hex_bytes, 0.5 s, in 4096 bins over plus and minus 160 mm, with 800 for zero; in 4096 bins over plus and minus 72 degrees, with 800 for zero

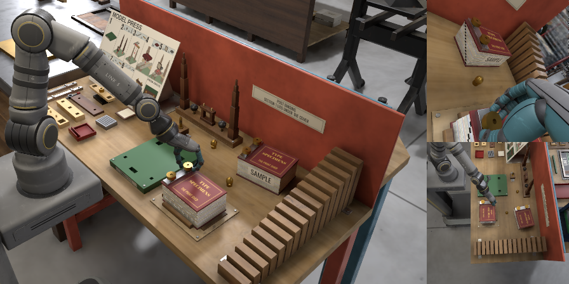R -51 785 934, 0 100 -1, 99 0 -15, 25, tips 13 20 104, 18 58 105, 3 57 105. Base. Camera 1765, 2 60 80, 100 -3 0

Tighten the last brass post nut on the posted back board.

8007F680C80B809880EE18038687E57F47A97EE8087CE7F1800800800
